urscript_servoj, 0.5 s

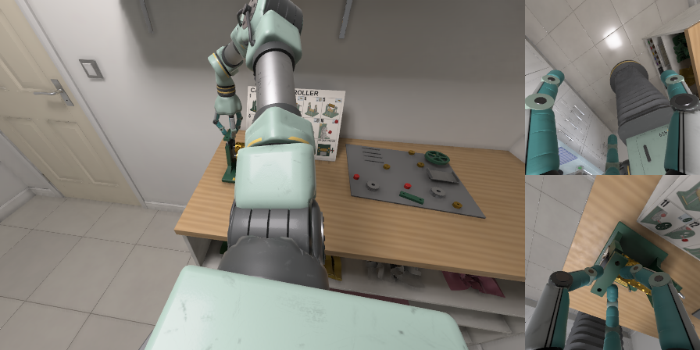R joints -12 122 -41 71 -53 68 -64, 277 -738 178, 2 -3 -100, -100 -1 -2, 26, tips 0 -23 146, 18 10 146, -17 10 145. L joints 129 10 -94 75 -99 129 -68, 452 11 433, 0 0 -100, 0 -100 0, 142, tips 0 82 147, 71 -41 147, -71 -41 147. Torso joints 399. Base. Head -80 42. Camera 39 -86 581, 13 -73 -67, -98 -18 0
servoj([-0.2117, 2.1340, -0.7241, 1.2366, -0.9226, 1.1873, -1.1084]) # right
rq_move(208) # right
set_thumb([0.000, -0.023, 0.146]) # right
set_index([0.018, 0.010, 0.146]) # right
set_middle([-0.017, 0.010, 0.145]) # right
servoj([2.2552, 0.1794, -1.6362, 1.3106, -1.7339, 2.2455, -1.1937]) # left
rq_move(0) # left
set_thumb([0.000, 0.082, 0.147]) # left
set_index([0.071, -0.041, 0.147]) # left
set_middle([-0.071, -0.041, 0.147]) # left
set_torso([0.399])
set_base([0.000, 0.000, 0.0000])
set_head([-1.3937, 0.7340])

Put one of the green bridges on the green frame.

servoj([-0.1945, 2.1208, -0.7353, 1.2484, -0.9170, 1.1615, -1.0912]) # right
rq_move(235) # right
set_thumb([0.000, -0.015, 0.143]) # right
set_index([0.019, 0.006, 0.145]) # right
set_middle([-0.016, 0.003, 0.144]) # right
set_base([0.000, 0.000, 0.0002])
set_head([-1.3922, 0.7340])
